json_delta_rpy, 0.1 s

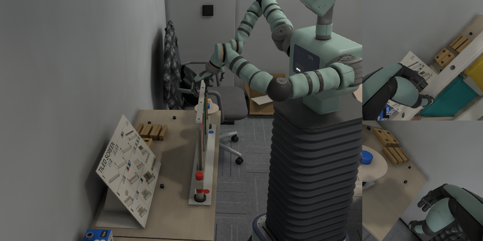R 284 -485 201, 0 0 -100, 92 -39 0, 31, tips 13 18 104, 17 61 106, 3 61 105. L 531 -65 353, -5 6 -100, -92 38 7, 17, tips 12 -27 106, 18 -56 105, 4 -57 107. Base. Camera 1122 1447 1146, -27 -83 -49, -94 33 -4

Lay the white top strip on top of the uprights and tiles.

{"left": {"position": {"x": -0.9, "y": -0.4, "z": -3.0}, "grip": 0.03}}
